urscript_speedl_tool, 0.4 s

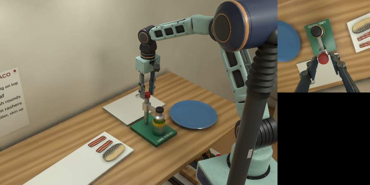R 46 821 1272, 0 100 0, -76 0 -65, 41. Base. Camera 1025, 1 54 84, 100 -1 0

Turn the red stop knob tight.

speedl(in_tool([0.000, 0.001, 0.001, 0.00, 0.00, -0.03]), a=5)
rq_move(214)
set_base([0.000, 0.000, 0.000])
